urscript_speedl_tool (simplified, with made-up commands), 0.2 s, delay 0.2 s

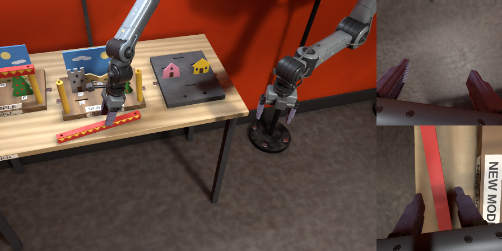R -253 975 918, -30 94 -16, -45 0 89, 50. L 354 857 846, 0 100 0, 99 0 -14, 94. Base. Camera 1847, 5 74 68, 100 -6 0

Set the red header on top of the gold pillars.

right: speedl(in_tool([-0.022, -0.003, 0.056, 0.00, 0.00, 0.00]), a=5)
right: rq_move(118)
left: speedl(in_tool([0.000, 0.000, 0.000, 0.00, 0.00, 0.00]), a=5)
left: rq_move(0)
set_base([0.000, 0.000, 0.00])
